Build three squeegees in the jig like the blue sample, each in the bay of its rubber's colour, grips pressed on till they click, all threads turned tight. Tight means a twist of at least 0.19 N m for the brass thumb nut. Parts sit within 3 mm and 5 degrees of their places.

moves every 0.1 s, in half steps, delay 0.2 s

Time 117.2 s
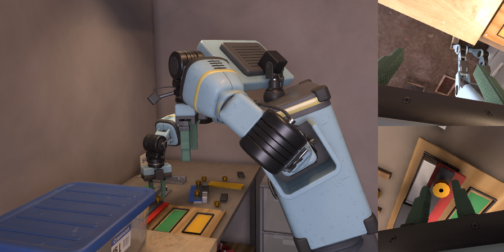C510 R466635605500600500583499555033e514558661 L498560480500600500516500599110e536541425

R500500500500386500500
R500502500500386500500
R498500500500384500500
R500500500500384500500e500500500
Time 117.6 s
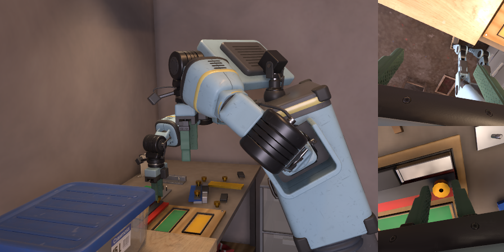C510 R465635605501600500514500599033e514559662 L498560480500600500516500599110e537541425

R500500500500384500500
R500500500500386500500
R502502500500386500500
R500500500500386500500
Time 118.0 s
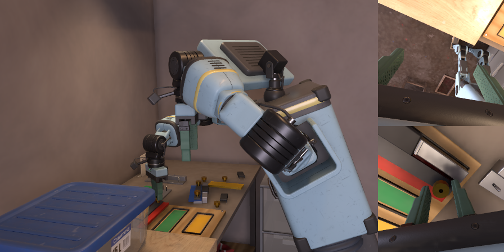C510 R465635605501600501435500576033e514560662 L498560480500600500516500599110e537541425

R500500500500386500500
R500500500500386500500e500498500
R500500502500388500500
R500500500500386500500
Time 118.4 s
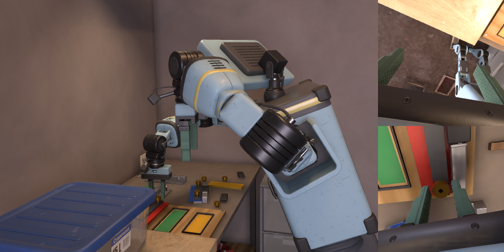C510 R466635605500600501400500502033e514562662 L498560480500600500516500599110e537541425

R500500500500386500500
R500500500500386500500
R500500500500386500500
R500500500500386500500
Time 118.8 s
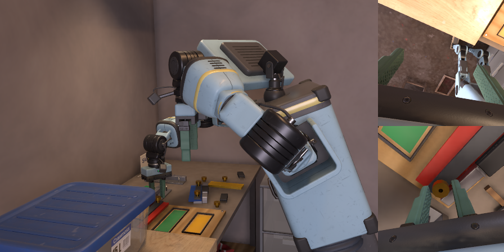C510 R465635605500600500432500426033e515563663 L498560480500600500516500599110e537541425

R500500500500386500500e500498500
R500500500500384500500
R500500500500386500500
R500502500500394500500
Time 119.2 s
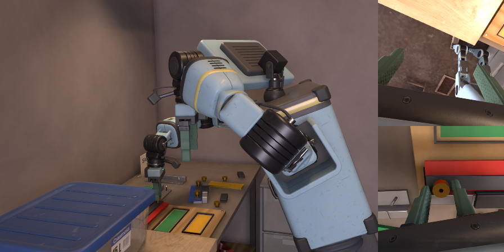C510 R465635605500600500510500401033e515563663 L498560480500600500516500599110e537541425

R500502500500432500500
R500502500502476500484
R500500500502496500500
R500500500500500500500
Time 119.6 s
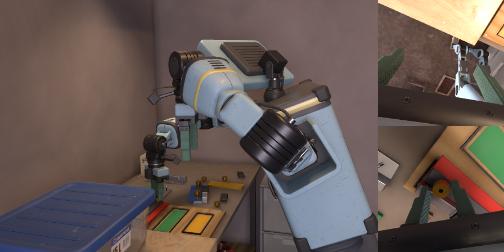C510 R465636605500600500558500418029e515565663 L498560480500600500516500599110e537541425

hold
R500500500500508500500
R500500500500548500500
R500500500500590500500e500492500
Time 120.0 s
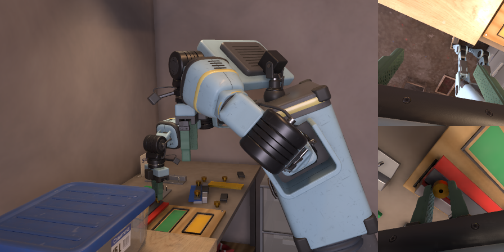C510 R466636605500600500556500417023e515565663 L498560480500600500516500599110e537541425

R500500500500610500500
R500500500500614500500
R500500500500614500500
R500500500500614500500e500492498
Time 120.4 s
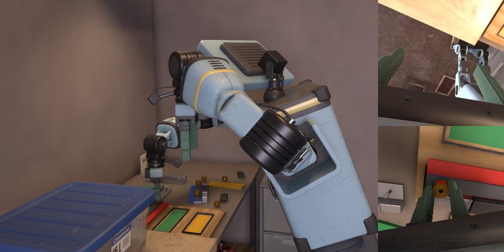C510 R466636605500600500486500401023e515564663 L498560480500600500516500599110e536541425

R500500500500614500500
R500500500500616500500
R500500500500614500500
R500500500500614500500e500492498
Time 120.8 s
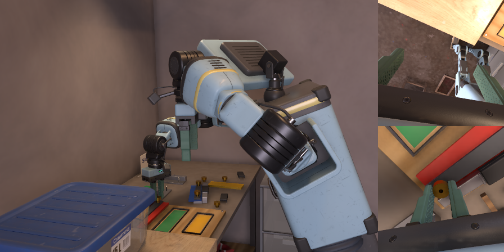C510 R466636605500600501417500445023e515563663 L498560480500600500516500599110e537541425

R500500500500614500500
R500500500500614500500
R500500500500614500500
R500500500500614500500
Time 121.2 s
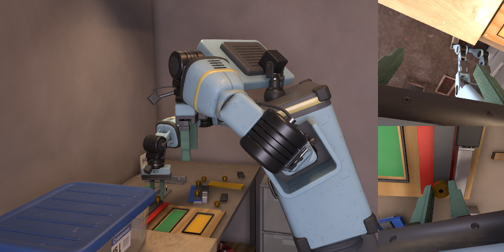C510 R466636605500600501403500525023e514562662 L498560480500600500516500599110e537541425

R500500500500614500500e498490498
R500500500500616500500
R500500500500614500500
R500500500500614500500
